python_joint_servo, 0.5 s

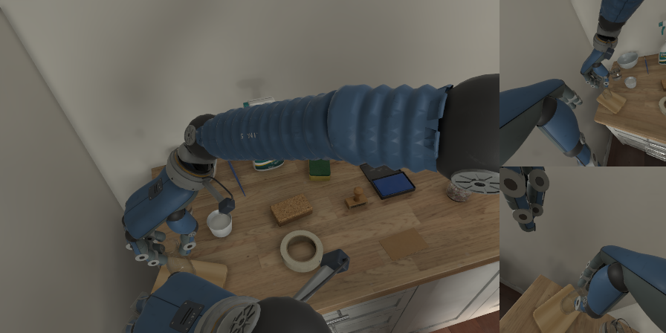R joints 121 -15 -14 61 -116 44 104, 885 -82 1088, 0 0 -100, 71 71 0, 29, tips 27 47 197, 37 100 199, 6 103 200, -22 97 194. L joints 142 16 48 111 91 50 -91, 656 47 1206, 0 0 -100, -100 0 0, 154, tips 26 17 196, 37 -167 198, 7 -168 200, -22 -169 194. Torso joints 352. Camera 472 138 1775, 41 -55 -73, -86 -51 -10
right.servo_j([2.103, -0.263, -0.245, 1.065, -2.026, 0.768, 1.814])
right.gripper.move(0.029)
right.move_thumb(0.027, 0.047, 0.197)
right.move_index(0.037, 0.100, 0.199)
right.move_middle(0.006, 0.103, 0.200)
right.move_ring(-0.022, 0.097, 0.194)
left.servo_j([2.471, 0.284, 0.842, 1.931, 1.585, 0.879, -1.590])
left.gripper.move(0.154)
left.move_thumb(0.026, 0.017, 0.196)
left.move_index(0.037, -0.167, 0.198)
left.move_middle(0.007, -0.168, 0.200)
left.move_ring(-0.022, -0.169, 0.194)
torso.move(0.352)

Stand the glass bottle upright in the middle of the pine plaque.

right.servo_j([2.102, -0.262, -0.242, 1.072, -2.021, 0.762, 1.805])
right.gripper.move(0.014)
right.move_thumb(0.027, 0.069, 0.191)
right.move_index(0.036, 0.089, 0.195)
right.move_middle(0.007, 0.093, 0.196)
